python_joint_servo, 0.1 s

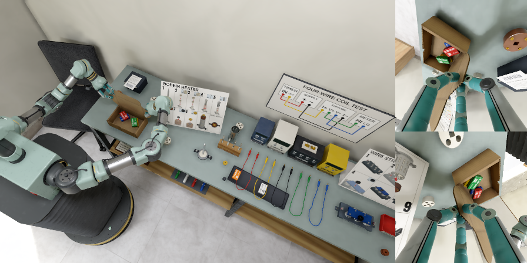R joints 84 43 -86 66 144 -87 -74, 608 -225 161, 3 57 -82, -48 73 49, 0, tips 0 -7 146, 9 5 147, -6 3 146. L joints 59 10 -28 73 109 -126 -35, 608 36 162, 3 -57 -82, 48 73 -49, 0, tips 0 6 146, 9 -6 147, -6 -4 146. Torso joints 372. Base. Camera 7 -792 1442, 43 16 -89, 44 -90 5
right.servo_j([1.471, 0.746, -1.502, 1.161, 2.506, -1.527, -1.299])
right.gripper.move(0.000)
right.move_thumb(0.000, -0.007, 0.146)
right.move_index(0.009, 0.005, 0.147)
right.move_middle(-0.006, 0.003, 0.146)
left.servo_j([1.029, 0.181, -0.481, 1.269, 1.906, -2.202, -0.617])
left.gripper.move(0.000)
left.move_thumb(0.000, 0.006, 0.146)
left.move_index(0.009, -0.006, 0.147)
left.move_middle(-0.006, -0.004, 0.146)
torso.move(0.372)
base.move(0.000, 0.000, 0.000)

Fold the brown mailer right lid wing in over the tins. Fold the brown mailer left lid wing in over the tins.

right.servo_j([1.481, 0.827, -1.535, 1.337, 2.378, -1.341, -1.124])
right.gripper.move(0.001)
right.move_thumb(0.000, 0.005, 0.139)
right.move_index(-0.008, -0.004, 0.136)
right.move_middle(0.010, -0.006, 0.135)
left.servo_j([0.972, 0.214, -0.494, 1.429, 1.820, -2.131, -0.427])
left.move_thumb(0.000, -0.005, 0.140)
left.move_index(-0.005, 0.003, 0.138)
left.move_middle(0.006, 0.004, 0.137)
